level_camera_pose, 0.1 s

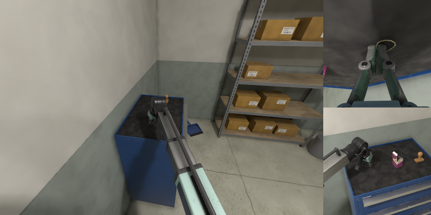R -75 587 730, -24 91 34, -82 0 -57, 3. Base. Camera 1495, 0 54 84, 100 0 0
R481647433476591534418500443003 B500500500

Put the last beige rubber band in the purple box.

R482641434477591534420502440000
